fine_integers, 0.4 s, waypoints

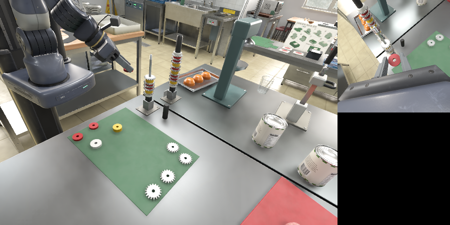R 459 66 230, 43 55 -71, 79 -61 1, 34. Base. Camera 859 -420 512, -32 73 -61, 87 48 11
45875,6629,22962,-23620,-11714,-9691,3387,0,0,0

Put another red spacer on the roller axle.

48369,13507,28656,-23579,-11663,-9739,3003,-14,-1,0
